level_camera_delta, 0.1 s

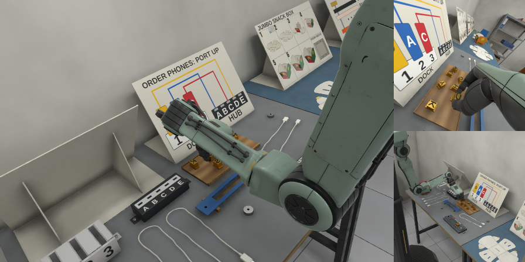R -40 586 740, -12 98 16, 75 -2 66, 7, tips 19 37 149, 21 73 151, 8 54 76, -13 51 67. Base. Camera 660, -8 56 83, 99 14 0

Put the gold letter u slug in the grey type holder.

R546500499499475502493t502510498i501489497m500500500r500500500 B500500500
